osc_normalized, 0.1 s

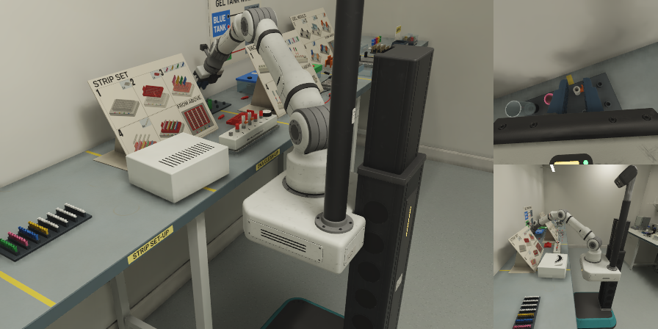R 787 -386 934, 63 -14 -76, -22 -97 0, 22. Base. Camera -444 1002 1463, 53 -73 -43, -82 -58 -2

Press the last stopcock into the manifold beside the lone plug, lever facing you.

[0.007, -0.001, -0.058, 0.000, 0.000, 0.000, 0.61, 0.000, 0.000, 0.000]
